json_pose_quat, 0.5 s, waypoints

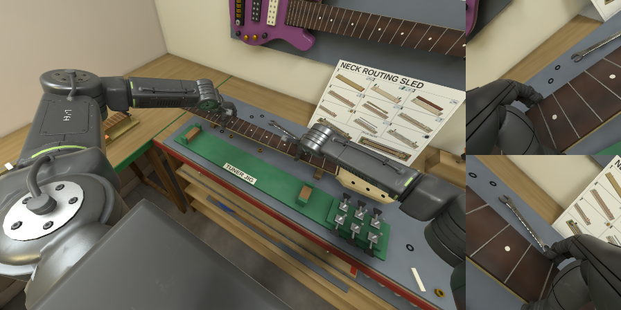R 596 74 91, -1 8 -100, 100 10 0, 47, tips 12 8 104, 20 67 105, 5 67 105, -9 36 47, -19 35 42. L 567 360 120, 1 -6 -100, -100 -9 -1, 61, tips 12 -4 104, 20 -77 106, 5 -77 105, -9 -36 47, -18 -35 43. Base. Head 33 52. Camera 119 44 616, 51 34 -79, 55 -84 0
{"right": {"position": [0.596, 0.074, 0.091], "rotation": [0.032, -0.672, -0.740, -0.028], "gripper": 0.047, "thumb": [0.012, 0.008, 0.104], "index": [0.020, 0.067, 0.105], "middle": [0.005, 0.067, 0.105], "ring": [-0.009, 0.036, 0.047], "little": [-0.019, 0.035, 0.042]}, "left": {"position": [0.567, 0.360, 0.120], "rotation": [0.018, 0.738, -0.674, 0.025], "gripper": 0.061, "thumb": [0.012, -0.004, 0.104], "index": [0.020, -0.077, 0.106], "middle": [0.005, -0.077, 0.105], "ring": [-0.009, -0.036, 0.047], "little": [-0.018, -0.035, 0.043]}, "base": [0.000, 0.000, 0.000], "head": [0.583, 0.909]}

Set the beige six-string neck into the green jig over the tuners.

{"right": {"position": [0.559, 0.072, 0.118], "rotation": [-0.002, -0.686, -0.728, -0.003], "gripper": 0.032, "thumb": [0.016, 0.044, 0.095], "index": [0.018, 0.049, 0.101], "middle": [0.005, 0.048, 0.099], "ring": [-0.009, 0.036, 0.046], "little": [-0.018, 0.035, 0.042]}, "left": {"position": [0.538, 0.359, 0.121], "rotation": [0.047, 0.724, -0.686, 0.053], "gripper": 0.046, "thumb": [0.013, -0.040, 0.097], "index": [0.019, -0.056, 0.105], "middle": [0.005, -0.057, 0.102], "ring": [-0.009, -0.036, 0.046], "little": [-0.018, -0.034, 0.043]}}
